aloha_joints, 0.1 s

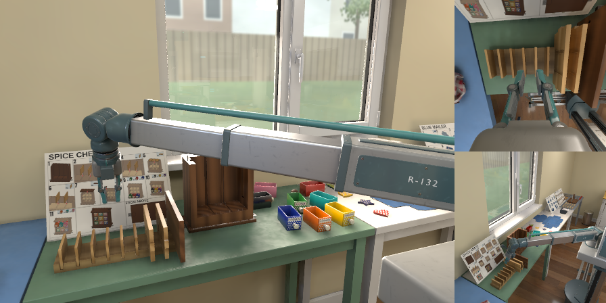R joints -52 95 211 211 -14 -84 52, 657 695 991, 31 0 -95, 1 -100 1, 22. Torso joints 640. Base. Camera -250 652 1318, 92 -31 -23, -32 -95 0
[-0.914, 1.659, 0.211, 0.211, -0.252, -1.467, 0.908, 0.23, 0.640, 0.000, 0.000, 0.000]

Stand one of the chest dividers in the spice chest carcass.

[-0.958, 1.627, 0.237, 0.237, -0.258, -1.446, 0.958, 0.23, 0.640, 0.000, 0.000, 0.000]
